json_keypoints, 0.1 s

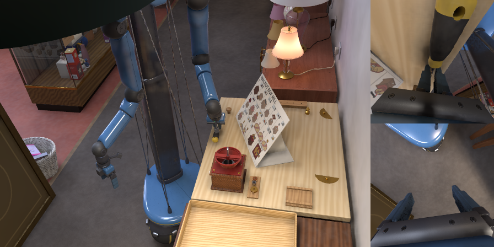R 132 -449 726, 0 0 -100, 98 22 0, 94. L 218 192 818, -32 31 -89, -69 -72 0, 14. Base. Camera 1556 -715 2111, -70 37 -61, 53 84 -10
{"right": {"points": [131.6, -448.6, 846.0, 76.0, -461.6, 726.1, 187.2, -436.4, 726.0]}, "left": {"points": [256.6, 155.0, 925.3, 206.5, 180.3, 817.9, 229.8, 204.6, 818.0]}, "base": [0.0, 0.0, 0.000]}

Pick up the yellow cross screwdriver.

{"left": {"points": [256.5, 155.1, 924.7, 211.2, 185.3, 817.3, 225.0, 199.7, 817.4]}, "base": [0.1, 0.0, 0.000]}
